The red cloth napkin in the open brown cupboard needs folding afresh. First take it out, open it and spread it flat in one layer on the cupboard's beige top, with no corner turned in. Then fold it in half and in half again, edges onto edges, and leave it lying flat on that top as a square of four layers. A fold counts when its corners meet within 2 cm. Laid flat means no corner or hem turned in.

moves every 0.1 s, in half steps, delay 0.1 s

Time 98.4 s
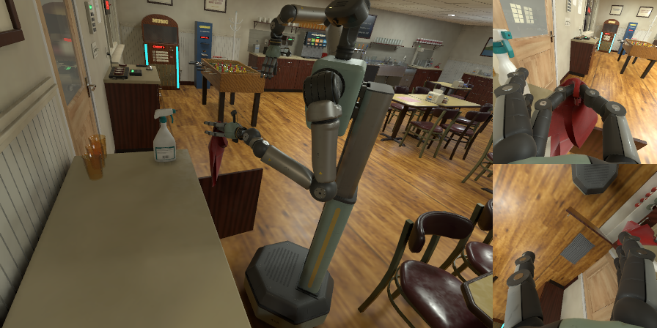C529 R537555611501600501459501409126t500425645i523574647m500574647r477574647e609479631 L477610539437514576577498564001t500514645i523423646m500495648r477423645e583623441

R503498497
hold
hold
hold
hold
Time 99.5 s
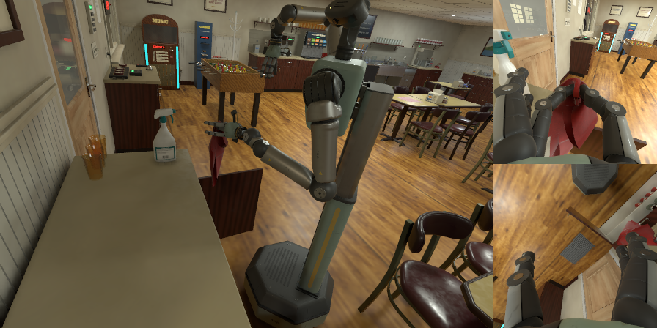C529 R537555611500600501459501409126t500425645i523586641m500574647r477586641e609479631 L477609539437514576577498564001t500514645i523423646m500495648r477423645e583623441

Ri500508494r500508494
hold
hold
R495508485498494505500t500503500m500498500 L496484495503500501500
R488522468497486508500t500506500m500494500 L488466492503498503500
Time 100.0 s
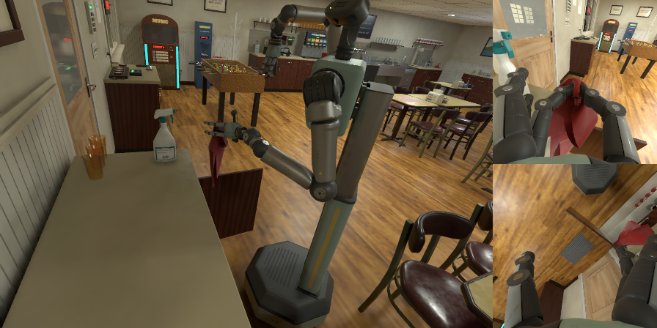C529 R537555611500600501459501409126t500424645i523603629m500574647r477603629e609479631 L477609539437514577577498564001t500514645i523423646m500495648r477423645e583623441

R481536454495476513500t500509500m500491500 L480450489503498503500
R476546443495472518500t500511500m500489500 L475442487502498504500
R474550437493470519500t500510500m500489500e482542534 L472436486502498505500
R474550437493468519500t500508500m500489500 L475436487504498505500
R472550438493468519500t500506499m500489499 L475436487504498505500
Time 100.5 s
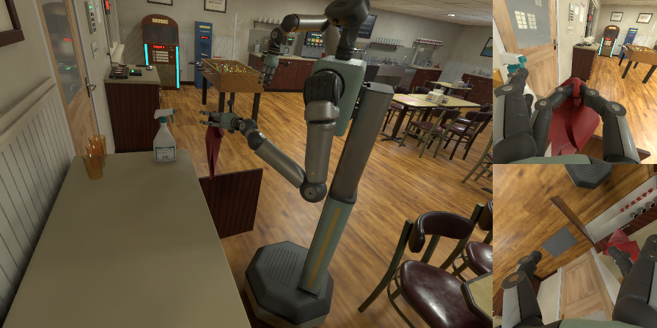C529 R530567597487599494483492402104t500437646i523602629m500560647r477602629e606485637 L471595536435510576576499565001t500514645i523423646m500495648r477423645e573624441

R472552438492468521500t500506499m500489499 L474436485504498505500
R471552436492468521500t500506500m500489500 L473436484504498505500
R474550437493468519500t500507500m500489500 L472438482504498505500
R472552438493468519500t500508500m500489500e459522505 L472438477504498505500
R470552437492468521500t500509500m500488500e456524504 L472440471504498505500
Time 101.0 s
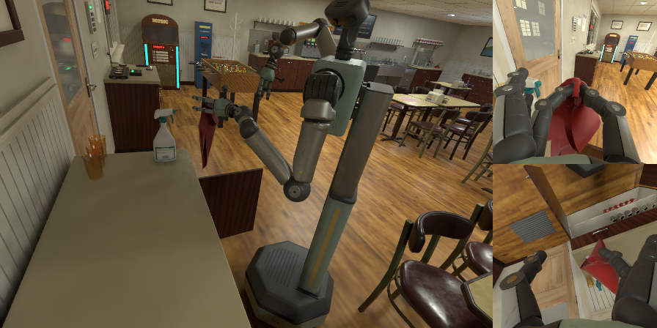C529 R522581580474595482515485402080t500445645i523602629m500544647r477602629e597493641 L463578532433504575575499567001t500514645i523423646m500495648r477423645e558624439

R471550434492468521500t500509500m500489500 L472444467504498505500
R471548434494468520500t500509500m500495500 L473448464504498505500
R465546432494468520500t500509500m500495500 L476452460
R462542429492468521500t500509500e436536489 L477456458
R457540423492476521500t500509500 L477460453499498498500
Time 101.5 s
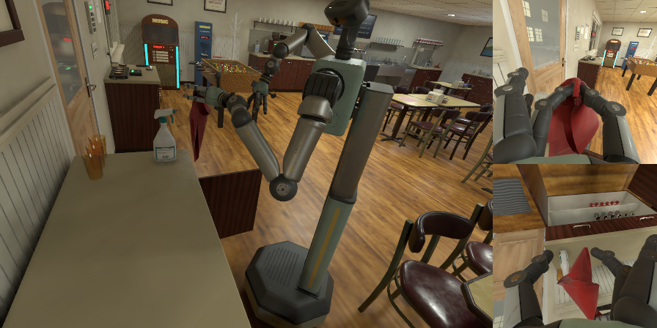C529 R512594562465588466546484412058t500457645i523602629m500532647r477602629e583501641 L455564523432500574574500568001t500514645i523423646m500495648r477423645e543619432

R455538419491486524500t500506500m500499500 L478464451
R453534414489492525500t500507499i500499501m500488498r500499501 L479466448498498501500
R451530415489496525500t500501500i500500499m500499500r500500499e424550468 L479472448
R448526414489498525500t500503499m500501500e426548463 L481474447499498498500
R447524412489498525500t500503500e427556458 L482474445
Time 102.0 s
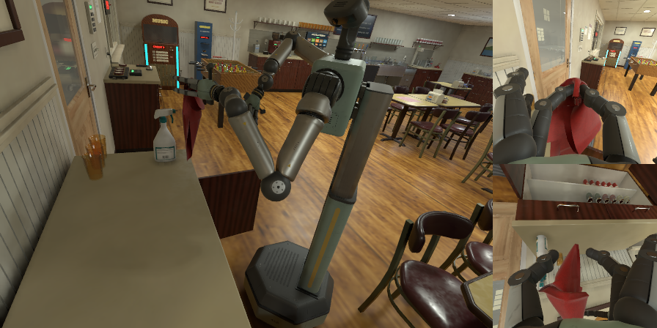C529 R499604539453576455558488419043t500465645i523601630m500526646r477601630e563512634 L448555509431501572572500569001t500514645i523423646m500495648r477423645e534610419

R447522412489498525500i500504496r500504496e433560458 L482476445
R445520413489496525500i500504496r500504496e437566454 L482478445500498500500
R445522413490496526500i500504496r500504496e443570451 L482476445
R446520415490498526500i500504496r500504496e448574447 L481474447497498499500
R446522415489498525500i500504496r500504496e451574441 L481476447497498499500
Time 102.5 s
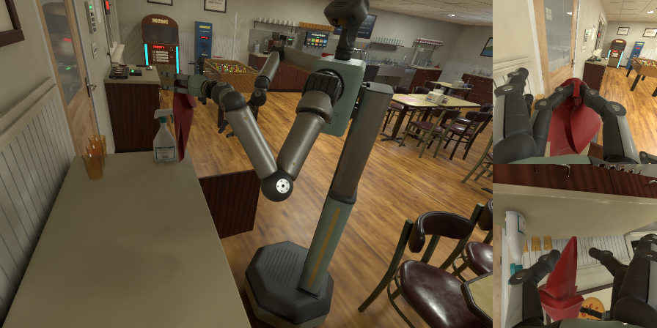C529 R484609514439558446562493422044t500468645i523599632m500530646r477599632e545528621 L442549494430502571571499570001t500514645i523423646m500495648r477423645e533602410

R445520413489496525500i500504496r500504496e455572435 L483476446e493486490
R446522415491496524500e462570429 L483476446500498500500e496480482
R450518422490498522500e469564431 L484476450499498498500
R463514438493498519500e477550440 L488480459
R476510456495498513500i500504496r500504496e487538456 L493484470
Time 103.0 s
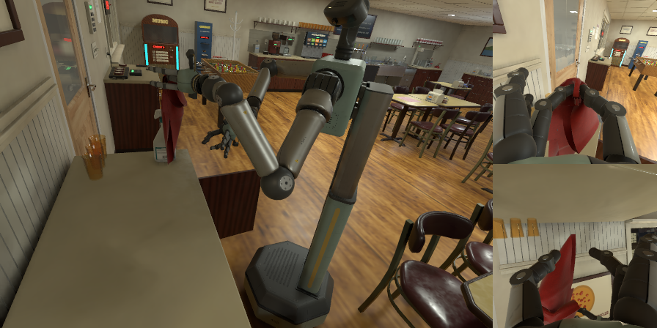C529 R469614491431540440565498424044t500468645i523599633m500530646r477599633e534546604 L437544479429504570570499571001t500514645i523423646m500495648r477423645e531596404

R487504480497498508500e494522476 L498490486
Re499508492
Ri500504496r500504496 L503498503
R503498501
hold
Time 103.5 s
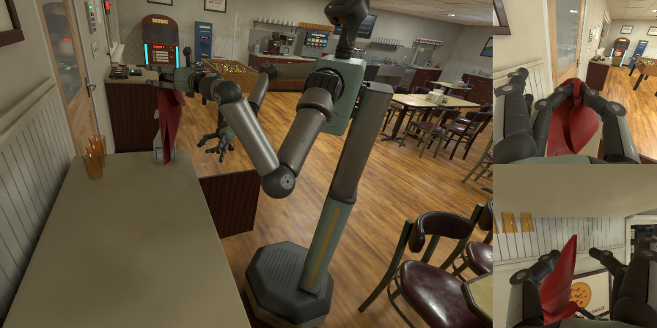C529 R466615487429536439565500424044t500468645i523598633m500530646r477598633e532551598 L435542477429504570570499571001t500514645i523423646m500495648r477423645e531594403

Ri500504496r500504496
hold
hold
hold
Ri500504496r500504496
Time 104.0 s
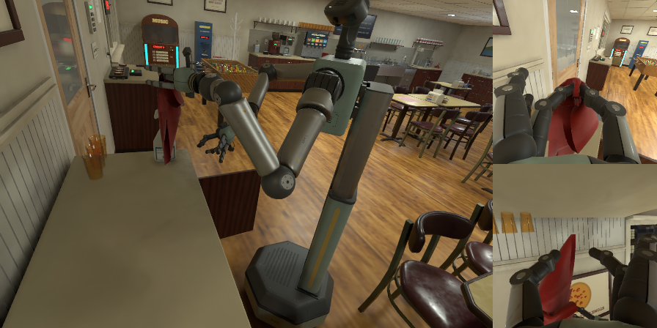C529 R466615487429536439565500424044t500468645i523598633m500530646r477598633e532551598 L435543476429504570570499571001t500514645i523423646m500495648r477423645e531594403

hold
R503498503 L506496504
Ri500506494
R503496503r500504496
hold
